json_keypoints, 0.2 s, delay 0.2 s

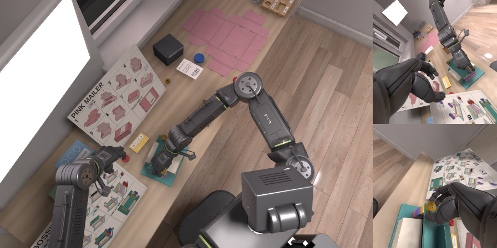R 394 83 114, -1 6 -100, -4 100 6, 26, tips 15 20 104, 23 60 105, 5 58 105, -8 36 48, -18 35 43. L 462 208 324, 0 0 -100, -35 94 1, 40, tips 12 -13 104, 20 -66 105, 6 -66 105, -8 -34 55, -18 -33 50. Base. Camera 164 183 1178, 28 -26 -92, -64 -76 2
{"right": {"points": [395.0, 76.5, 234.1, 395.2, 60.3, 112.9, 393.4, 106.6, 115.6], "thumb": [14.8, 20.0, 104.2], "index": [23.4, 59.5, 105.4], "middle": [4.5, 58.4, 105.2], "ring": [-8.5, 36.1, 47.7], "little": [-18.2, 34.8, 43.2]}, "left": {"points": [462.5, 207.0, 444.1, 451.5, 235.6, 324.3, 472.8, 179.4, 323.9], "thumb": [12.4, -13.2, 104.2], "index": [20.3, -65.8, 105.2], "middle": [5.5, -65.8, 105.1], "ring": [-8.2, -33.9, 55.3], "little": [-17.8, -32.7, 50.1]}, "base": [0.0, 0.0, 0.000]}

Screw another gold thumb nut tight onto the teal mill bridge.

{"right": {"points": [394.9, 76.5, 234.1, 395.2, 56.0, 112.7, 393.1, 110.9, 115.9], "thumb": [13.2, 15.2, 104.6], "index": [20.4, 63.2, 105.0], "middle": [5.0, 63.0, 105.2], "ring": [-8.4, 34.6, 54.1], "little": [-18.1, 33.1, 46.8]}, "left": {"points": [462.1, 206.8, 444.3, 451.2, 235.4, 324.5, 472.4, 179.6, 324.1], "thumb": [12.8, -12.5, 104.2], "index": [20.3, -65.9, 105.2], "middle": [5.5, -65.9, 105.1], "ring": [-8.2, -34.0, 55.1], "little": [-17.6, -32.7, 50.3]}, "base": [-0.1, -0.1, 0.000]}
